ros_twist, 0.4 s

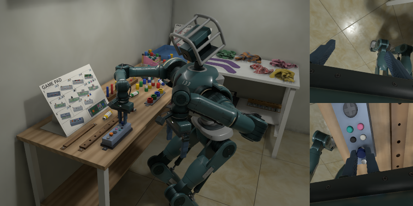R 416 -72 72, 0 -1 -100, 68 -73 0, 19. L 352 432 237, 0 0 -100, 0 -100 0, 110. Base. Camera 775 1193 838, -35 -82 -44, -93 37 5

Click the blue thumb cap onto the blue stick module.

right_twist: {linear: {x: 0.000, y: 0.001, z: -0.029}, angular: {x: 0.00, y: 0.00, z: 0.00}}
right_gripper: {position: 0.000}
left_twist: {linear: {x: 0.000, y: 0.000, z: 0.000}, angular: {x: 0.00, y: 0.00, z: 0.00}}
left_gripper: {position: 0.110}
cmd_vel: {linear: {x: 0.000, y: 0.000}, angular: {z: 0.000}}
